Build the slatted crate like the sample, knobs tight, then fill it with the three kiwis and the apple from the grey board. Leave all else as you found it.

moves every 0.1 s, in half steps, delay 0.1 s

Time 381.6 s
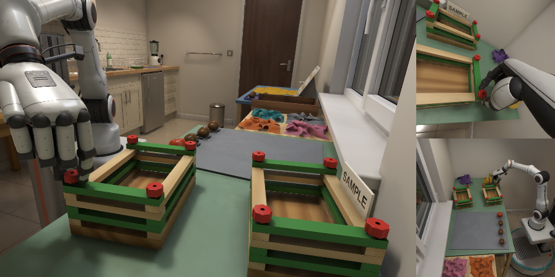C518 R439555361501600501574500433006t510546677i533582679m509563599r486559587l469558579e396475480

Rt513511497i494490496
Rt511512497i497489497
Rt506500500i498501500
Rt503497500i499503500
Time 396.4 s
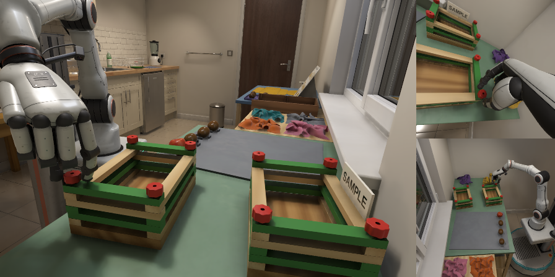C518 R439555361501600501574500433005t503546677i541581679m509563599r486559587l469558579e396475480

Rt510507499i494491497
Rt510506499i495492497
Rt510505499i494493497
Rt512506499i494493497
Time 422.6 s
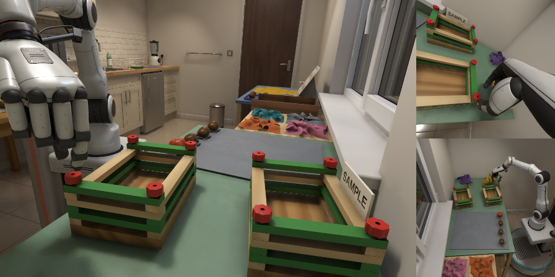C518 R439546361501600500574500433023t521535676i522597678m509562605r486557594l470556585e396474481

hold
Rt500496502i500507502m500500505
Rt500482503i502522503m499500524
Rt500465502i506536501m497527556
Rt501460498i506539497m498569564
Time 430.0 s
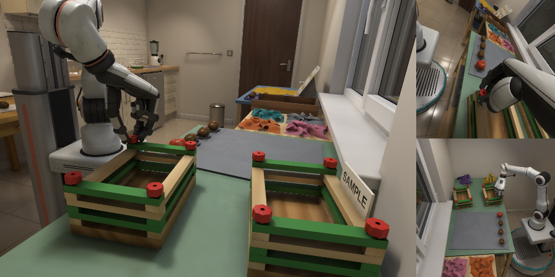C518 R451555418500600500568500573018t521546676i534586678m508585677r486558582l470558575e400473486

R500498500500526500500t504528490i497484494m500488494r499502498
R500498500499532498500t504530489i497483494m500486494
R500498500499536498500t505532488r500502499
R500498500499538498500t506534487i496482493m499484493
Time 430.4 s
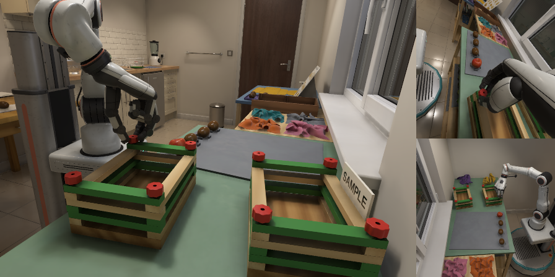C518 R451555418499600501580500561018t520546676i534585678m509585677r485560580l469559573e399472490

R501498502499536498500r500501499
R501498502497536500500t508535486i496482493m499483492
R500498500497536500500
R500498500499538498500
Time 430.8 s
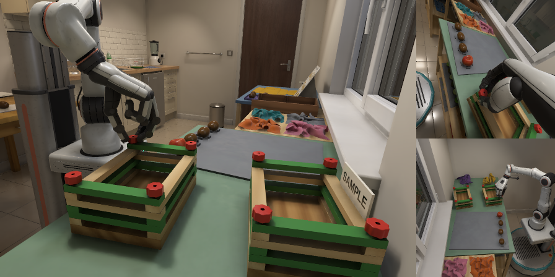C518 R451555418499600501593500536016t518547675i534584677m508585677r486561580l469559573e396470498

R500496500499538498500
R500496500497536500500t511533487i495482493
R500496500497536500500
R500496500497538500500
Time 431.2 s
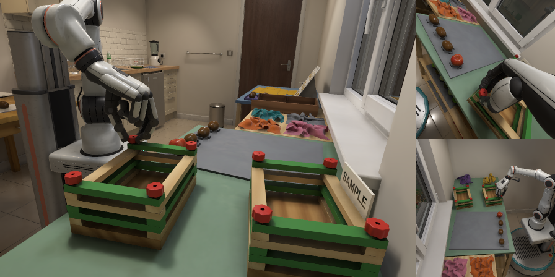C518 R451555418500600502600500509016t517548675i535584677m508585677r486561580l469559573e393469506

R500496500497538500500
R500496500497536500500t513534487i496481493
R500496500497538500500
R499496498497538500500
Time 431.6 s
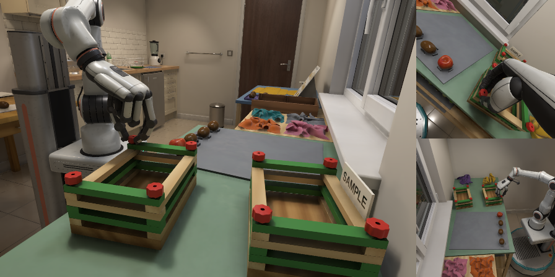C518 R452555418500600501598500482015t518548675i534584677m508585677r486561580l469559573e391470515

R499496498497536500500
R499496498498536501500
R500496500500538500500
R500496500500538500500t514534487
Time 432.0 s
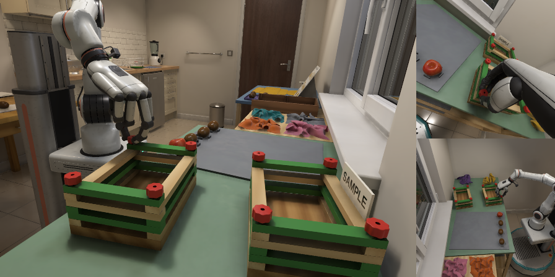C518 R451555418500600501590500456015t518548675i535583677m508586677r486561580l469559573e388471524

R500496500498538501500
R499496498497536500500
R499496498497524500500
hold
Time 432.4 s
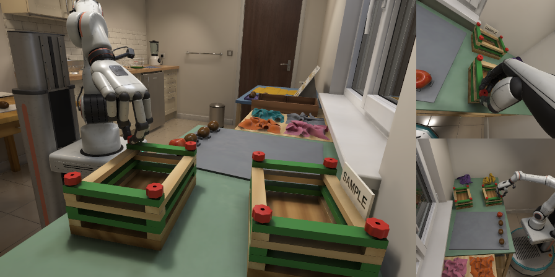C518 R452555418500600501574500433015t517548675i535582677m508586677r486561580l469559573e385472529

Rt516534486
hold
R500500500500500500500
hold
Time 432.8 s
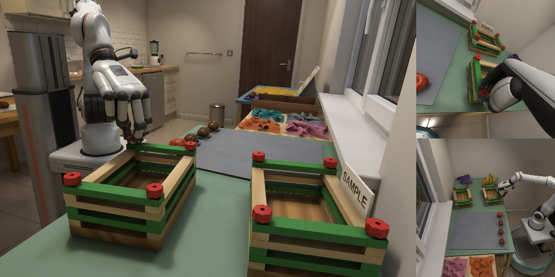C518 R452555418500600500572500431015t518548675i535582677m508586677r486561580l469559573e384472530

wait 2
Rt514529490i496486494m500484493
Rt506513497i498494498m500493498
Rt500499500i500501500m499500500
Rm500501500
Rt501499500i500502500m500502500
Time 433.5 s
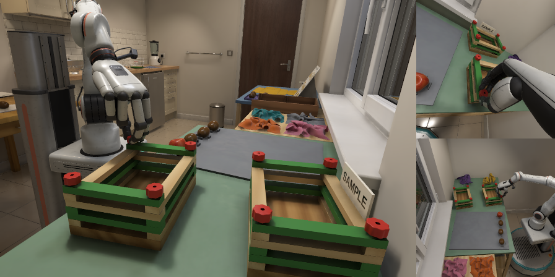C518 R452555418500600500572500431018t517546676i535583677m507587678r486561580l469559573e384472530

Rt501499500i500502500m500502500
Rt501496500i500505500m500504500r500500501l500500501
Rt502493500i500510500m501507500r501498506l500498505
Rt503494501i499511501m501505500r501498505l500498504
Rt502497501i499506501m501502500r500498509l501497507
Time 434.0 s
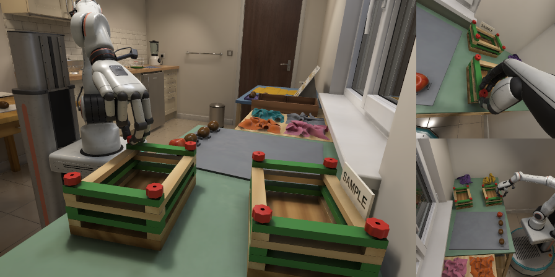C518 R452555418500600500572500431028t519541676i535589677m508592678r486560582l469558574e384472530

R500498500i499501500l501500505
R498484491r499499507l500500504
R496468480t501500500i500499500r499500503l500500502
R489464457500490500500r500500502l500500502
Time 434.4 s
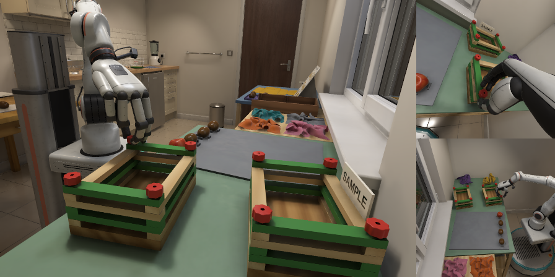C518 R451554417500600500572500431035t521538677i534595678m509595678r486558591l469557581e384472530

R485472437498476501500r500500501l501500502
R483482422500466500500l501500502
R482488418500464500500l501499501
R480494416500464500500
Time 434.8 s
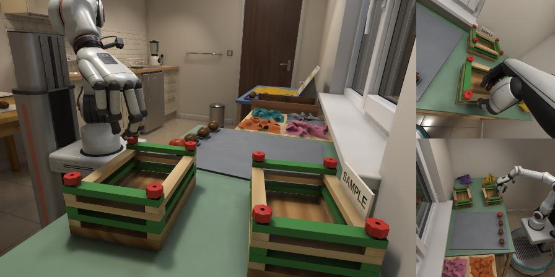C518 R449548405500600500582500443035t521538677i534595678m509594678r486558593l470556584e390470518

R483494419500464500500
R482494418500464500500
R482496418500464500500
R481498421500466500500
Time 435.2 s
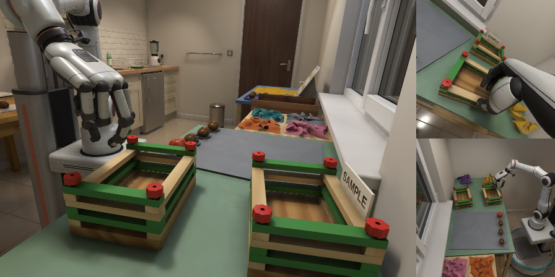C518 R445546387500600500595500468035t521538677i534594678m509594678r486557593l470556584e395471494

R481498421500466500500
R483500425500466500500
R484504429500468500500
R489510448500480500500
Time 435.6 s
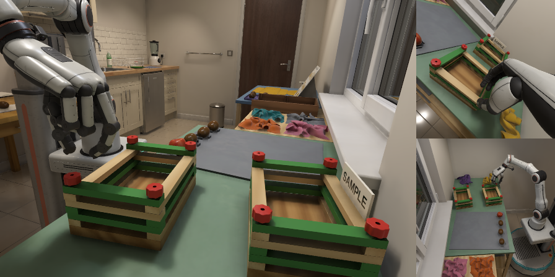C518 R440545370500600500600500494035t521538677i534594678m509594678r486557593l470556584e396479469

R495514470500492500500
R498508489498498501500
hold
hold
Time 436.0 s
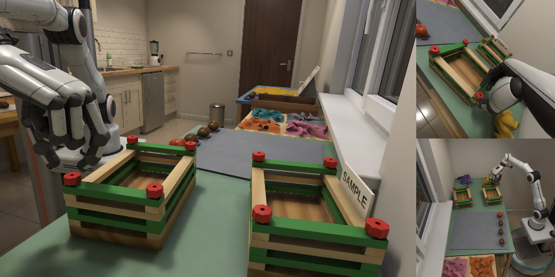C518 R439548361500600500600500504035t521538677i534594678m509594678r486557593l470556584e397487458

hold
hold
R500514500
R502528499
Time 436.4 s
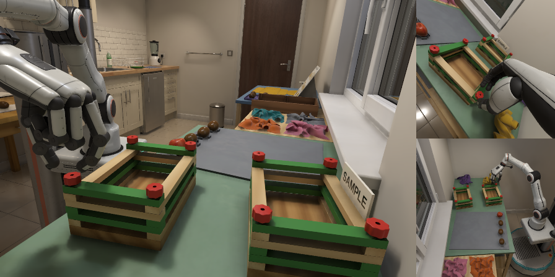C518 R439548361500600500600500504035t521538677i534594678m509594678r486557593l470556584e397486458

R503532500
R501524502500500500500
R500512503
hold
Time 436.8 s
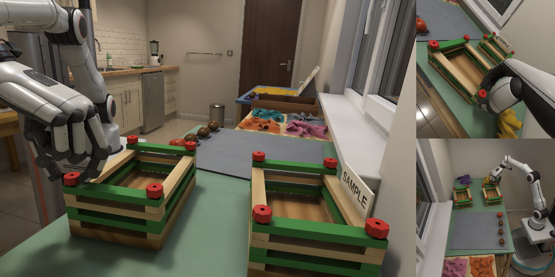C518 R439554361500600500600500504035t521538677i534594678m509594678r486557593l470556584e397487457

hold
hold
Rt500503500i500497500m500497500
Rt500506500i500495500m500495500
Ri500494500m500495500
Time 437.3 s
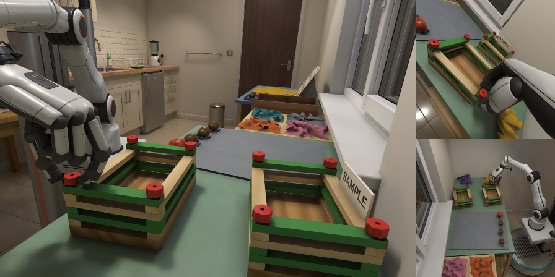C518 R439555361500600500600500504034t521539677i534594678m509594678r486557593l470556584e397487457

R498500501t500505500i500494500m500495500
Rt500500499i500494500m500495500
Rt500499500i500497500m500495500
Rt500501500m500499500
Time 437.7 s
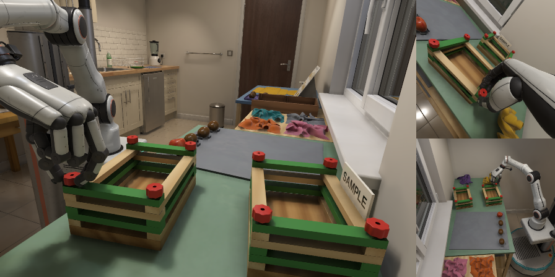C518 R439555361500600500600500504022t522544677i534587679m509587678r486557593l470556584e397487457

Rt501516496i498492497m500494497r500500498l500500499
Rt503530491i497486495m499488494r500500496l501500496
Rt504538485i496480492m499483491r500500496
Rt504534487i497482493m499485492r500500496l501501496
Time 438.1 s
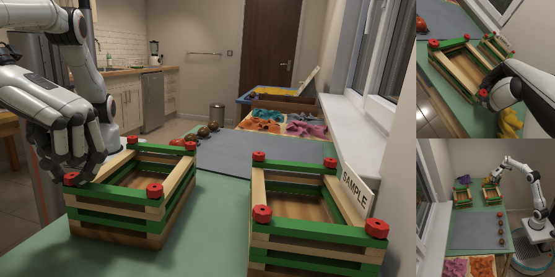C518 R439555361500600500600500504019t521546676i534586678m509585677r486557591l470556582e397487457

Rt503527491i498484495m499487495r500500496l501501496
Rt503529490m499486495r500501496
Rt503528490m500487494r500501496l500501497
Rt503526492i497485495m500488495r500501496l500501497
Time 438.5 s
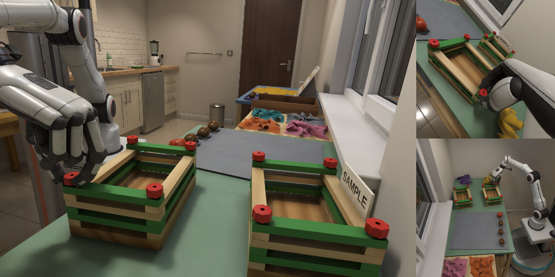C518 R439555361500600500600500504018t521546676i535586678m508585678r486557586l470557577e397487457

Rr500501496l500501497
Rt503526491r499501497l500501497
R500498503500508500500
R500498503500516500500r499502498l500501498
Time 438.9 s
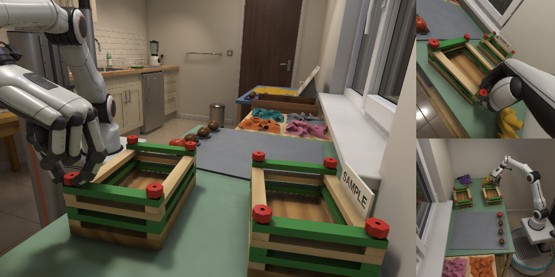C518 R439555361500600500600500503018t521546677i534586678m509585678r486559581l469558573e397487457

R500498503500526500500
R501498502500534500500r500502499
R501498502499536498500t505528490m499487494
R500498500497536500500t507527491i497487495r500501499
